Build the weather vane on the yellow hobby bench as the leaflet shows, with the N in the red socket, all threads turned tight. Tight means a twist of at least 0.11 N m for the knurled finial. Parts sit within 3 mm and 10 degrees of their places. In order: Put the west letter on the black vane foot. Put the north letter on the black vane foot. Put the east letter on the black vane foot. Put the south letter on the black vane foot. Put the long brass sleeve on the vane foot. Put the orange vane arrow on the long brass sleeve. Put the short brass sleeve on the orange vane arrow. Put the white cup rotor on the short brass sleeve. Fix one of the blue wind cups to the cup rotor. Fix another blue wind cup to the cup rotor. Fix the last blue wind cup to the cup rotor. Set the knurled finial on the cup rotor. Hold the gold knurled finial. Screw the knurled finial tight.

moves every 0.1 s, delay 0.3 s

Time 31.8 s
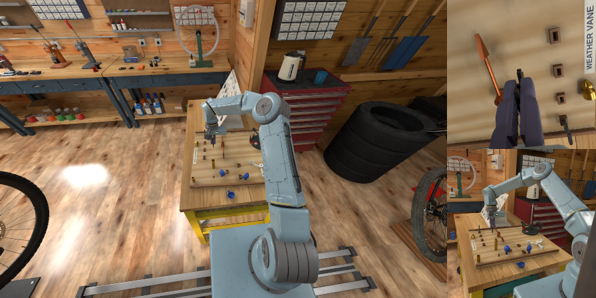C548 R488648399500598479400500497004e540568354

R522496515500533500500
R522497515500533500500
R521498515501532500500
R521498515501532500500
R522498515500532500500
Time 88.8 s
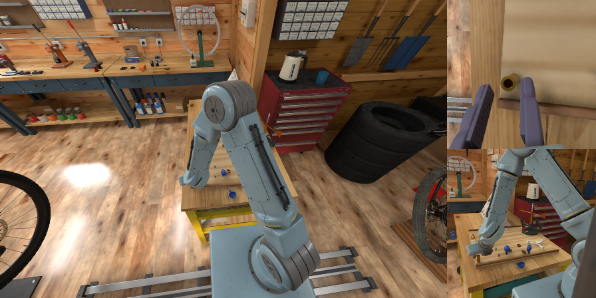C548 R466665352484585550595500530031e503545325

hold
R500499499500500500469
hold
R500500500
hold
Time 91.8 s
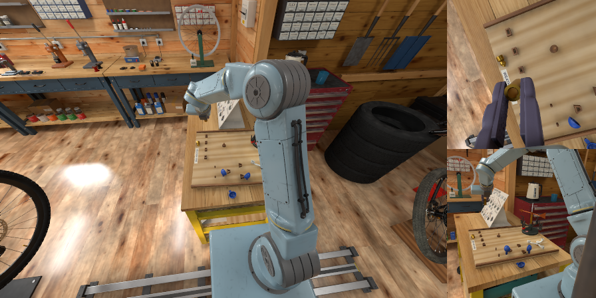C548 R480609404505585553600500490014e525533319

B500495500
B500487500
B500476500
B500466500
B500457500
B500450499
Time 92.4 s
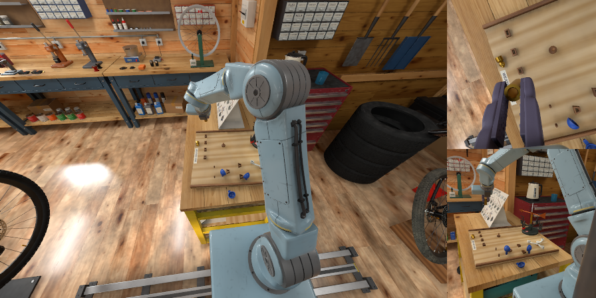C548 R480609404505584553600500491014e525532319

B500443499
B500439500
B500436500
B500435500
B500436499
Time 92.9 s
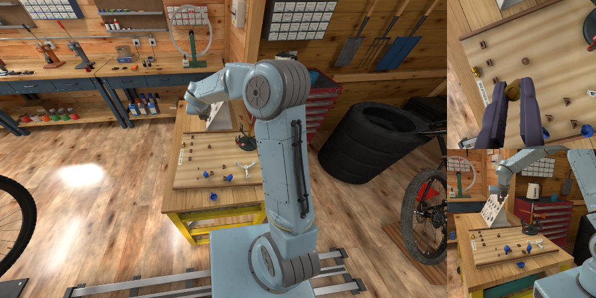C548 R480609404505584553600500490014e525533319

B500438499
B500443500
B500449500
B500458500
B500466500
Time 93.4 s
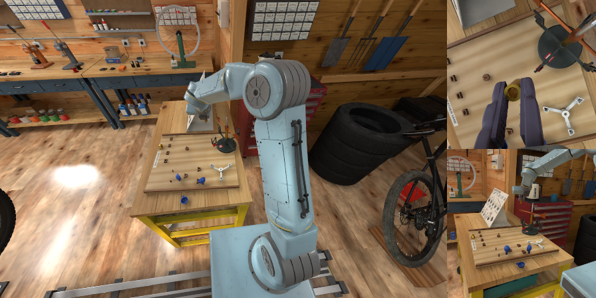C548 R480609404505584553600500491014e524533319

B500475500
B500486500
hold
hold
hold
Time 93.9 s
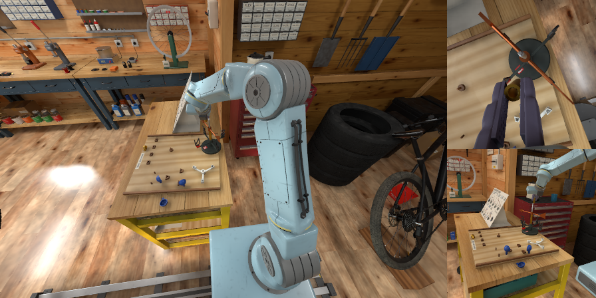C548 R480609404505584553600500491014e524533319

hold
hold
hold
R502498507
R503496514500501500500
R503499514
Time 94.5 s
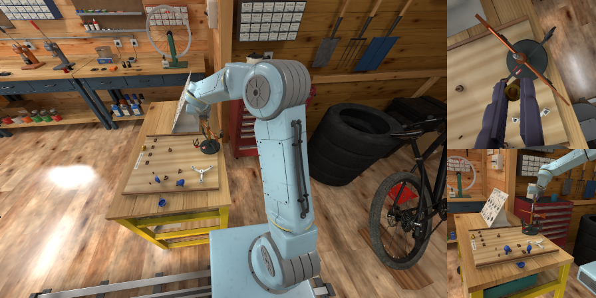C548 R480609404505584553600500491014e525533319

R501501510
R500501505
hold
hold
hold
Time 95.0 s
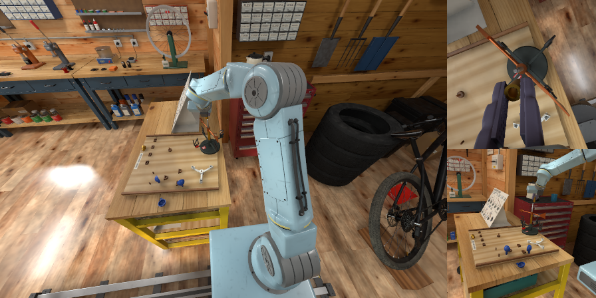C548 R481609409506585553599500490014e525535322

hold
hold
R498500499
hold
hold
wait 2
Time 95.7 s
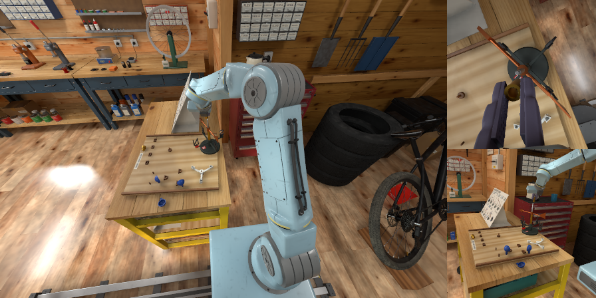C548 R480609410506584553599500490014e524535322

R500501502
R501502505
R501502506
R501501505
R501501505
R501502505
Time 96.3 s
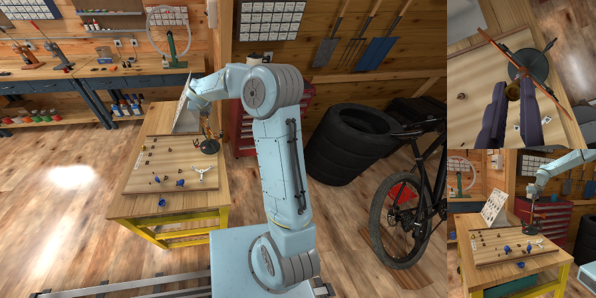C548 R481610411506584553599500490014e524535323

R501502504500500499500
R500502502
R499503500
R500505500
R500506500
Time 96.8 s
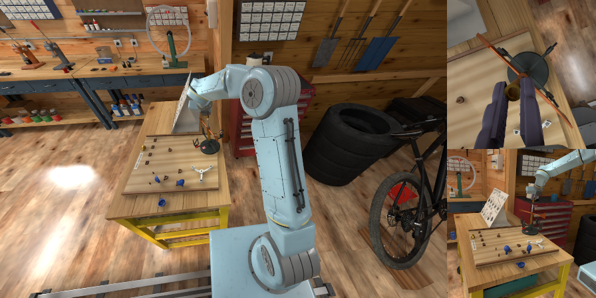C548 R481610413506584553599499490014e524537325

R500506500
R500505500
R501505500
R500506500
R500506499
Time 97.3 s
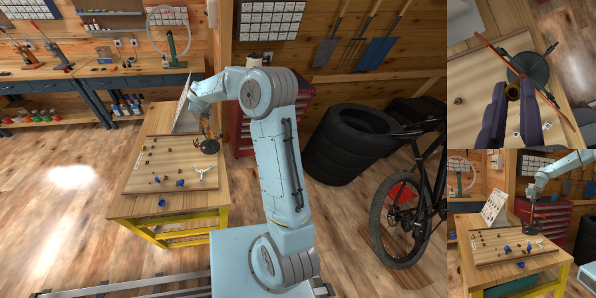C548 R481613413506584553599499490014e523538326

R500505500
R500502500
hold
R500500500
hold
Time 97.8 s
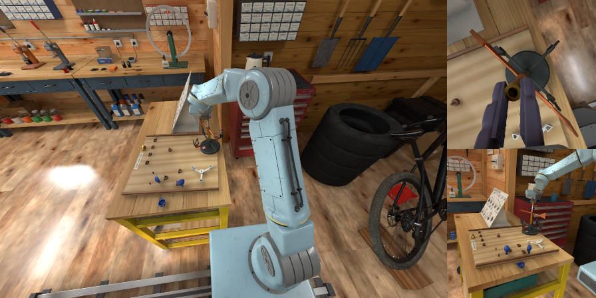C548 R481616413506584553599499490014e523538327

hold
R500501500
R500507500
R500515500
R500522500
R500524500
R500519500
R500512499
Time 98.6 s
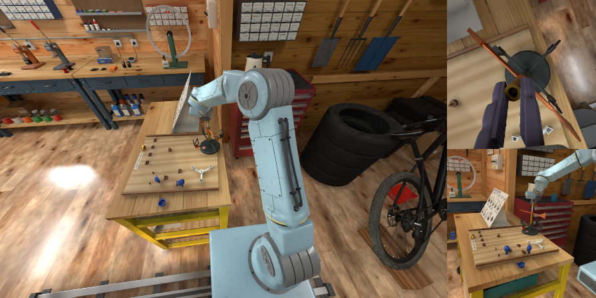C548 R481619413506584553599499490014e522539328

R500506499
R500502500
hold
hold
R500500500
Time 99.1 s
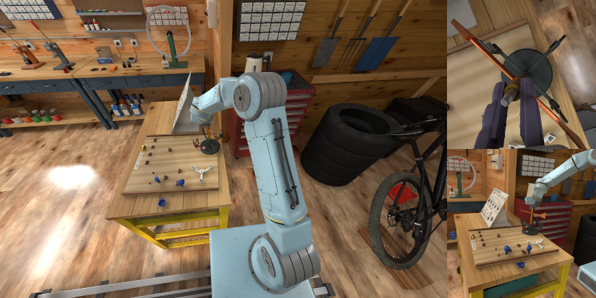C548 R481628413506584554599499490014e520542330

hold
hold
hold
R500500500500500500510
R500500500500500500509
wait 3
R501501500
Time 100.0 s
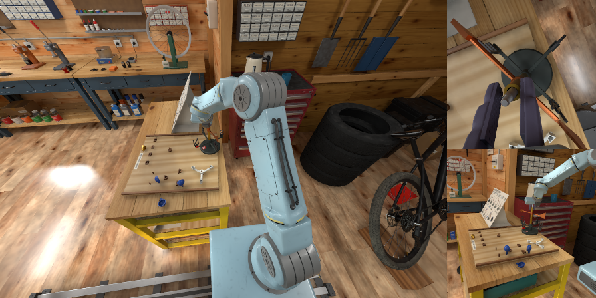C548 R481628413506584553599499490023e520542330

R502497497
R501488491
R499481482
R497485471
R496497463499499500514
R495513460499498500500
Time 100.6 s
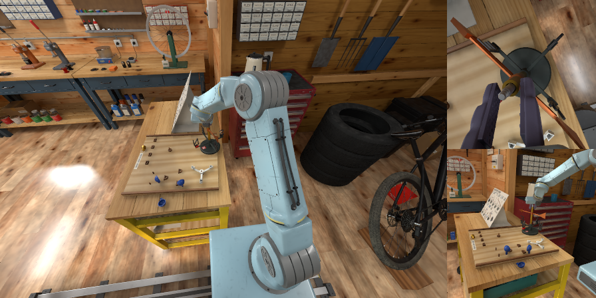C548 R481626412506584553599499490023e521540328

R495526460500497501500
R495533461500496501500
R496535461500496500500
R496535463499496500500
R496536463499496500500
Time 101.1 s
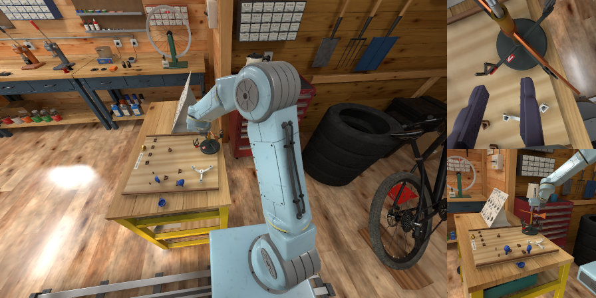C548 R479627393504584553600500492037e519533317

R496537464500497500500
R496538466500497500500e482512508
R496539469499497501500
R497535475499498501500
R497528483500498500500
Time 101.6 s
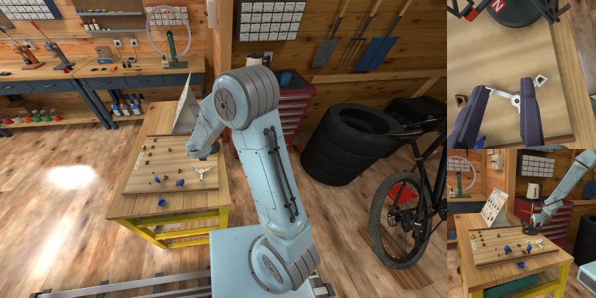C548 R477647372500585553600499500037e509534314

R498519491
hold
R500502500
hold
hold
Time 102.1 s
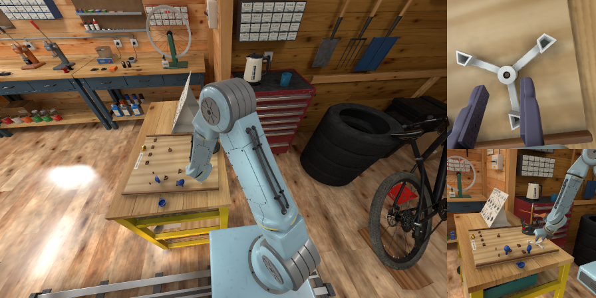C548 R475663361498585553600500505037e502543322

hold
hold
R501499500
hold
R501500500
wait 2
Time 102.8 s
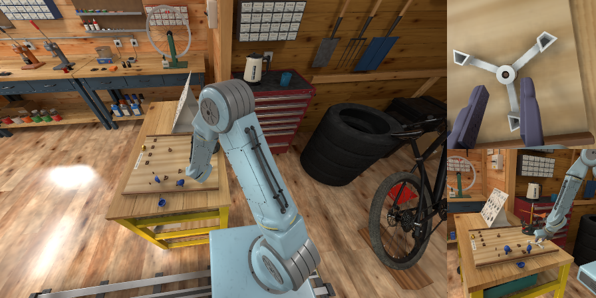C548 R476664361498585553600500504037e502543322

R497506504
R494512507
R494513508
R496509505
R498505503
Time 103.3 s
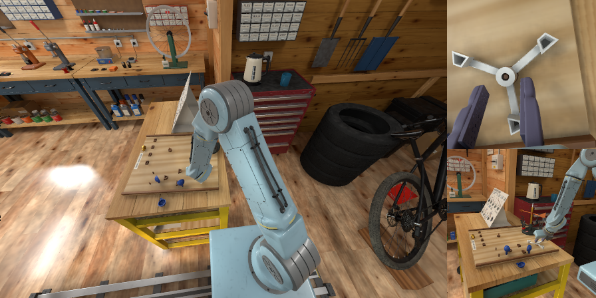C548 R475666362498585553600500504037e501544323

hold
hold
R500500500500500500463
R500500500
hold
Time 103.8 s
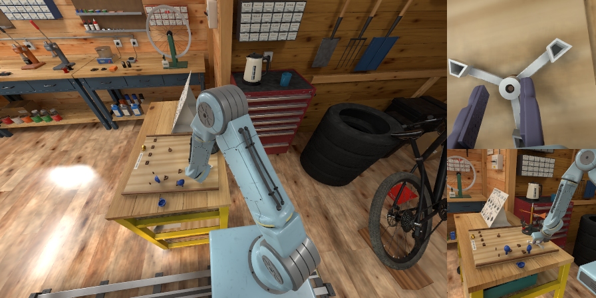C548 R473669364498585553600500504037e499548326

hold
hold
hold
hold
hold
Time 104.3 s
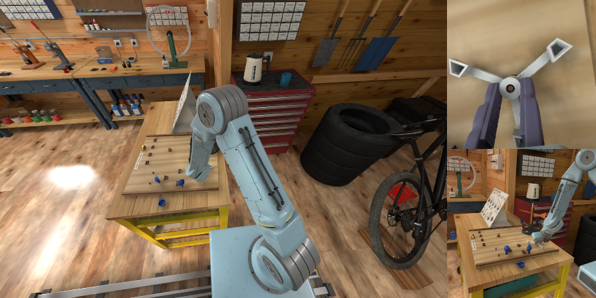C548 R473669364498585553600500504021e499548326

R500487500
R500473501
R501460505
R501453510
R502450515
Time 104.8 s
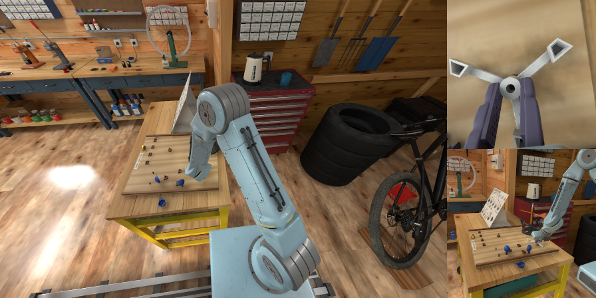C548 R473665364498585553600500504020e500546325

R501450518
R502452523500501500500
R503453527500503500500
R505456532500510500500
R505460536500518500500
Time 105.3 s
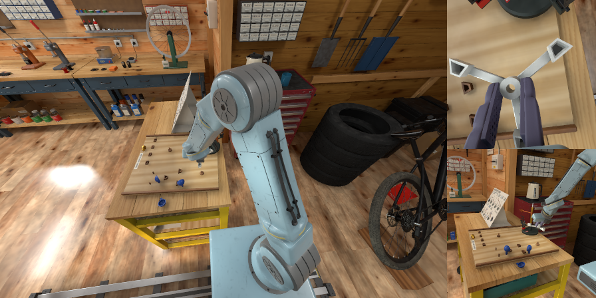C548 R474640371498585553600500504020e510532310

R506465539500523500500
R506470541500526499500
R507475544500525499500
R507482544500522500500
R507491536500514500500
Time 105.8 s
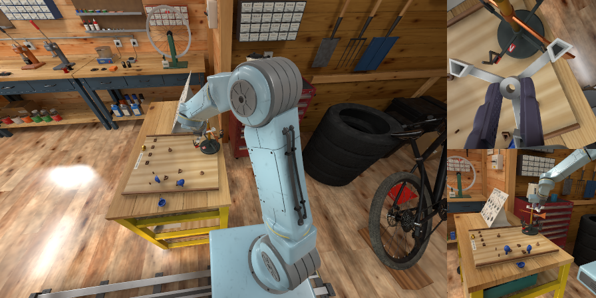C548 R477618390513585551597500475020e517530311

R505498525500506500500
R502501513
hold
R500500500501500500500
hold
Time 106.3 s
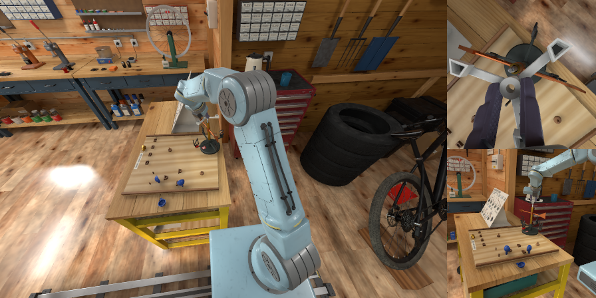C548 R480612408526585545586500450020e512539323

hold
hold
R501501502
R502502504
R503503505
R503502504
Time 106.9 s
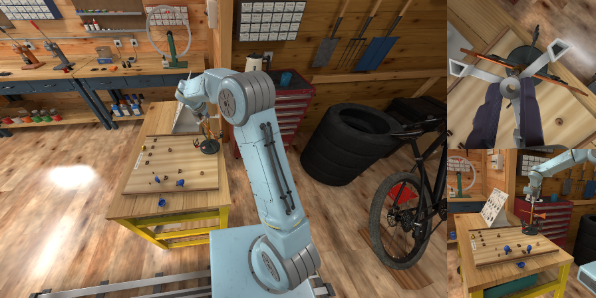C548 R480612409526585546586500450020e512539323

R502502504500500499500
R501502504
R500502502
R501503500
R501505500
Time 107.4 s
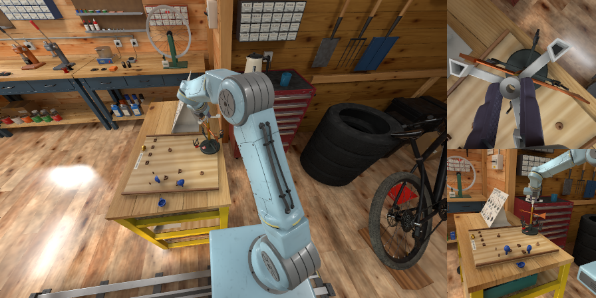C548 R481613411527585545586499450020e512540325

R500506500
R500505500
R500505500
R500506500
R500506500
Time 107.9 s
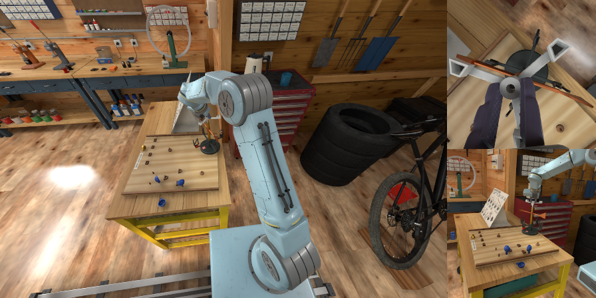C548 R482615411527585545586499450020e511541325

R500506500
R500505500
R500504500
hold
hold
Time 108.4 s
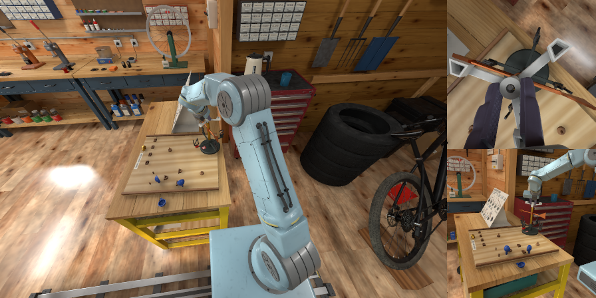C548 R482619411527585546586499450020e511542326

hold
R500505500
R500510500
R500508500
hold
R500501500
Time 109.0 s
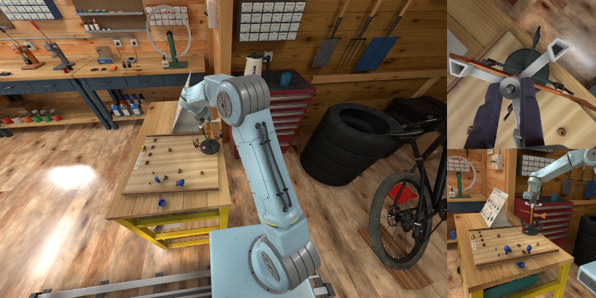C548 R482621411527585546586499450020e511543327

hold
R500501500500500500510
R500501500500500500508
hold
hold
hold
